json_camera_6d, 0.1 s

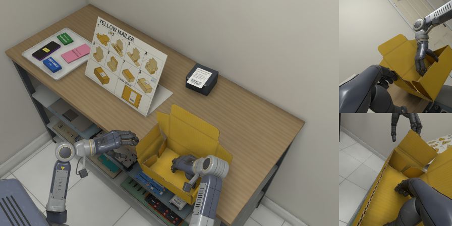R 55 249 1246, -1 62 79, -71 -56 43, 83, tips 15 -2 125, 21 96 125, 4 96 125, -12 96 122, -27 97 106. L -152 141 1229, 63 30 72, -71 60 37, 64, tips 15 -7 125, 21 -86 126, 4 -87 125, -13 -88 122, -27 -89 109. Base. Camera 2011, 0 -63 -78
{"right": {"position": [0.055, 0.249, 1.246], "rotation": [-0.707, 0.552, -0.442, -0.707, -0.558, 0.434], "gripper": 0.083, "thumb": [0.015, -0.002, 0.125], "index": [0.021, 0.096, 0.125], "middle": [0.004, 0.096, 0.125], "ring": [-0.012, 0.096, 0.122], "little": [-0.027, 0.097, 0.106]}, "left": {"position": [-0.152, 0.141, 1.229], "rotation": [0.318, 0.741, -0.592, -0.710, 0.600, 0.369], "gripper": 0.064, "thumb": [0.015, -0.007, 0.125], "index": [0.021, -0.086, 0.126], "middle": [0.004, -0.087, 0.125], "ring": [-0.013, -0.088, 0.122], "little": [-0.027, -0.089, 0.109]}, "base": [0.000, 0.000, 0.000]}

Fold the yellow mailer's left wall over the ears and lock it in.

{"right": {"position": [0.055, 0.259, 1.256], "rotation": [-0.711, 0.540, -0.451, -0.703, -0.553, 0.447], "gripper": 0.068, "thumb": [0.017, 0.002, 0.125], "index": [0.021, 0.097, 0.126], "middle": [0.002, 0.097, 0.127], "ring": [-0.012, 0.096, 0.122], "little": [-0.027, 0.097, 0.106]}, "left": {"position": [-0.122, 0.147, 1.215], "rotation": [0.166, 0.767, -0.620, -0.764, 0.497, 0.411], "gripper": 0.065, "thumb": [0.015, -0.007, 0.125], "index": [0.021, -0.088, 0.126], "middle": [0.004, -0.086, 0.125], "ring": [-0.013, -0.087, 0.122], "little": [-0.027, -0.090, 0.109]}, "base": [0.000, 0.000, 0.000]}
